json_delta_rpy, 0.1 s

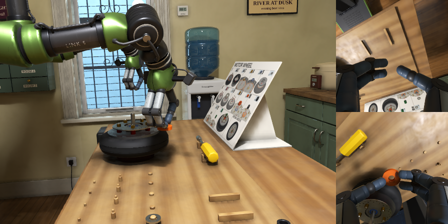R 525 -146 129, 0 0 -100, -52 -86 0, 23, tips 0 -20 130, 12 20 131, -12 20 131. L 444 359 169, 0 0 -100, 49 87 0, 16, tips 0 17 129, 12 -16 131, -12 -16 131. Base. Camera 486 -800 284, 7 98 -18, 100 -8 -4

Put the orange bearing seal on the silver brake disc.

{"right": {"position": {"x": -10.5, "y": 17.6, "z": 6.2}, "rotation": {"roll": 0.0, "pitch": -0.1, "yaw": 4.0}, "grip": 0.06}}
